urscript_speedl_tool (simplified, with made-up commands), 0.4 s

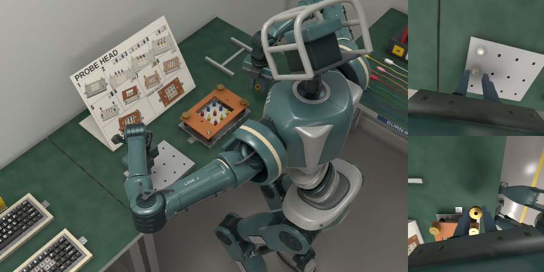R 184 1263 1233, 0 100 1, 89 0 -47, 27. L -203 1304 881, 0 100 0, 68 0 74, 28. Base. Camera 1357, -1 78 62, 100 1 0

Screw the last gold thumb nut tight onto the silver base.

right: speedl(in_tool([-0.220, -0.066, -0.040, -0.01, -0.01, -0.65]), a=5)
right: rq_move(254)
left: speedl(in_tool([0.000, 0.000, 0.000, 0.00, 0.00, 0.00]), a=5)
left: rq_move(190)
set_base([0.000, 0.000, 0.000])
